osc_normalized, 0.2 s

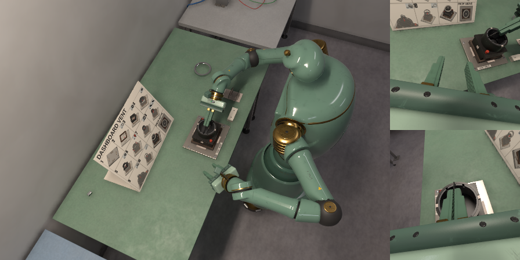R 433 211 135, 0 83 -56, 100 0 0, 1. L 320 438 187, 74 -35 -57, -42 -91 1, 40. Base. Camera 133 892 1406, 23 -43 -87, -91 -40 -4

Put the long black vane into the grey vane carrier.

[0.002, -0.002, -0.040, 0.000, 0.000, 0.000, 1.00, 0.000, 0.000, 0.000, 0.000, 0.000, 0.000, 0.27, 0.000, 0.000, 0.000]
